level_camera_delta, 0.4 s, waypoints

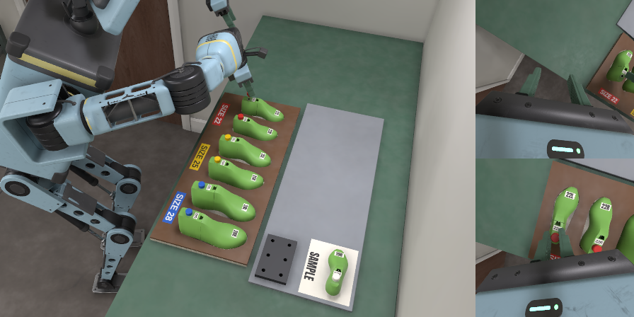R 40 997 1190, 34 94 7, 21 0 -98, 17. L -19 911 1445, 42 91 2, 4 0 -100, 53. Base. Camera 1099, 0 74 67, 100 0 0

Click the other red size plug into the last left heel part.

R500504500501500500483 L500501500500499500500 B500500500
